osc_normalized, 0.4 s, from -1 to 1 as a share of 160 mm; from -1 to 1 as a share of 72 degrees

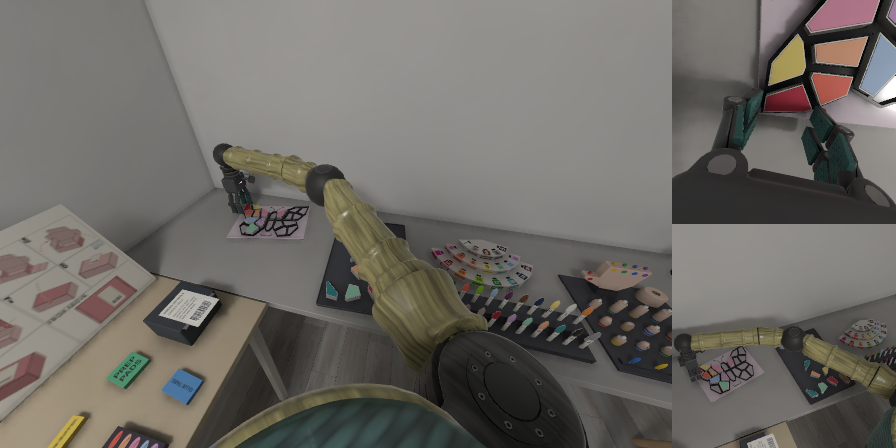R 1029 -245 831, 0 -1 -100, -64 77 -1, 64. Base. Head -39 39. Camera 118 -54 1390, 61 -49 -62, -62 -78 0

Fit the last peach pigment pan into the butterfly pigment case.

[-0.030, -0.010, 0.270, 0.000, 0.000, -0.024, -0.14, 0.000, 0.000, 0.000, 0.000, 0.000]
